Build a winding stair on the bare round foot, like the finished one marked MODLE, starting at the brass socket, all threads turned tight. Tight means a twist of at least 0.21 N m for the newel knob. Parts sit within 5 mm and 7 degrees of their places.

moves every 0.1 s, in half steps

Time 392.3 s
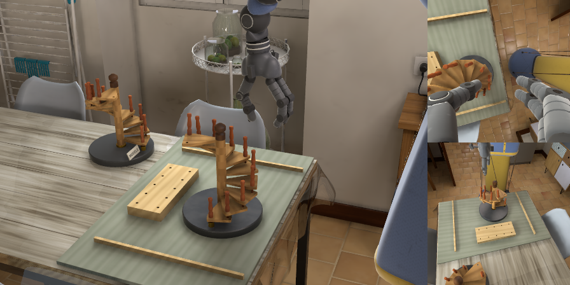C527 R531662599511599491578486438070t500453677i515545678m485546678e613542656

R448494562e484504499
R436498573e476508497
R428498571e467508491
R421498547e450508481
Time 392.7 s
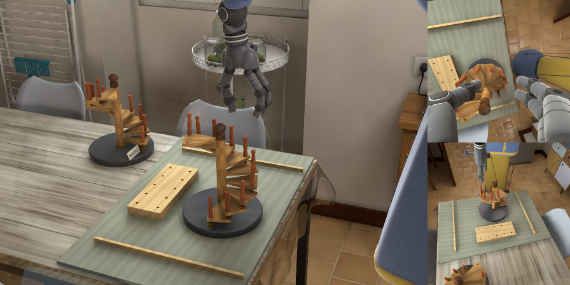C527 R517662614511599491577485438070t500453677i515545678m485546678e608542655

R413498518e434506470
R408498490e422506464
R409498473e420508461
R418498469e427510461
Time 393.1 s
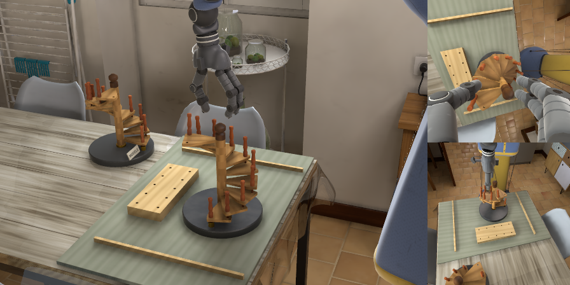C527 R498662613512599491577485438070t500453677i515545678m485546678e593543647

R435498472e440510466
R456498475e460508477
R479498476
R491498480
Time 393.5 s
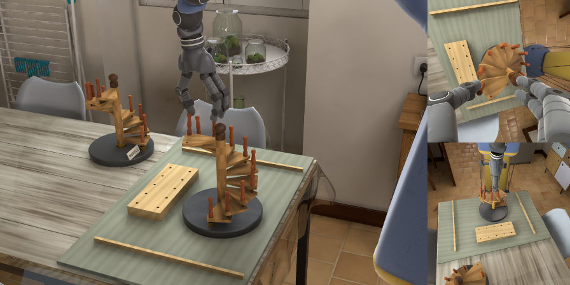C527 R490662608511599492577486438070t500453677i515545678m485546678e584544641

R492496478
R492498478
R495496482
R499486491
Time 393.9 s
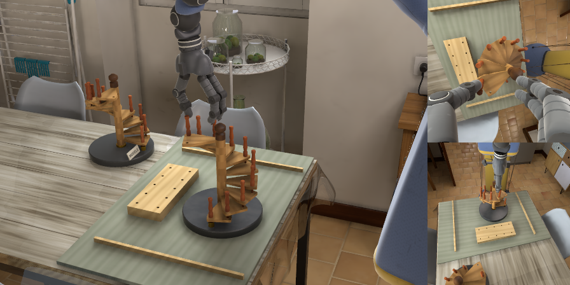C527 R488661605511599492578486438070t500453677i515545678m485546678e582544640

R503470498
R513446498502496503500
R521434495503492505500
R518450495
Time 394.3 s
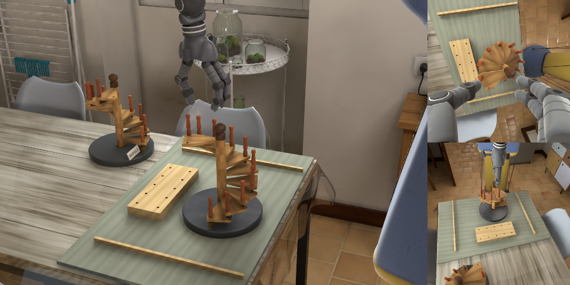C527 R490652605509599493579489440070t500453677i515545678m485546678e587539639

R508480494
R499498496500498500500
hold
hold
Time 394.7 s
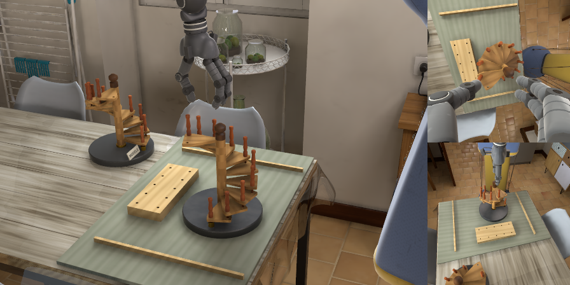C527 R491650605509599494581489442070t500453677i515545678m485546678e588537639

hold
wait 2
R501496497
hold
hold
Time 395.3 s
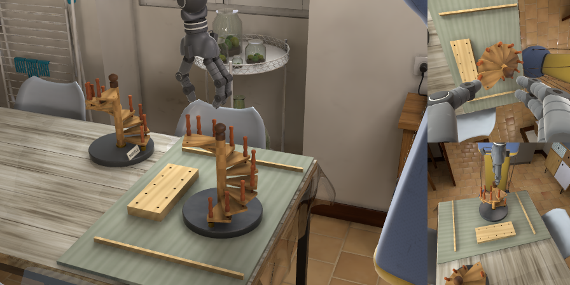C527 R491650605509599494580489442070t500453677i515545678m485546678e588537639

R502498496
hold
R517482496502494503500e517486500
R545454491507484510500e558462506
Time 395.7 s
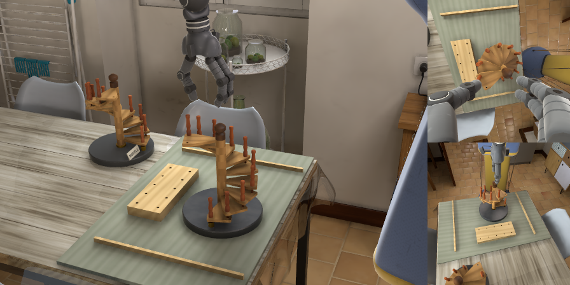C527 R492649605508599494581490443070t500453677i515545678m485546678e590536639

R559440486509480513500e576456511
R550450488508484512500e563470510
R527472494505490507500e533486506
hold
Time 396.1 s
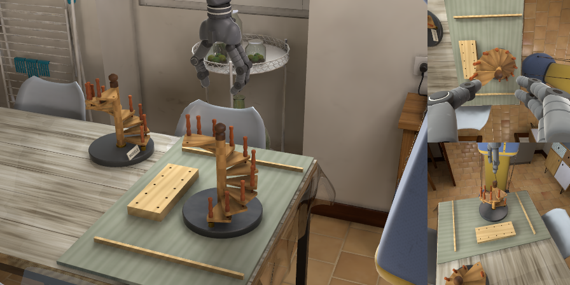C527 R502639603500600500588500453070t500453677i515545678m485546678e603529640

R498498497
hold
hold
hold
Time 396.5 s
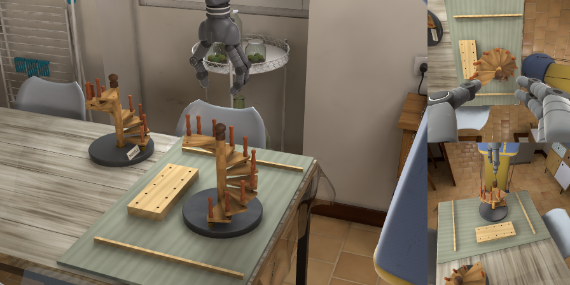C527 R502640603500600500588500453070t500453677i515545678m485546678e603528640

hold
hold
hold
R498498497
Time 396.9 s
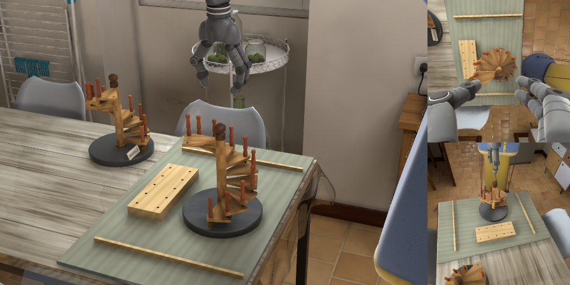C527 R502640603500600500588500453070t500453677i515545678m485546678e603528640

hold
R501498497
hold
hold
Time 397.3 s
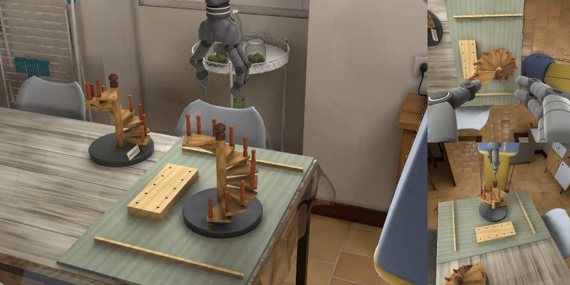C527 R502640604500600500588500453070t500453677i515545678m485546678e603528640

hold
hold
hold
hold
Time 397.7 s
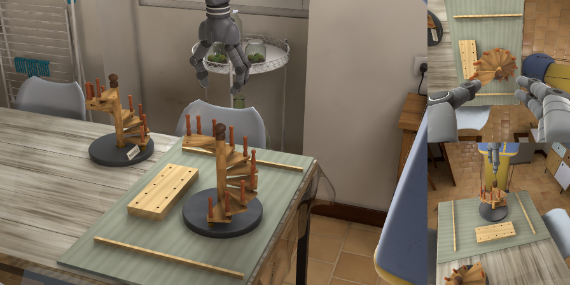C527 R502640604500600500588500453070t500453677i515545678m485546678e603528640

done
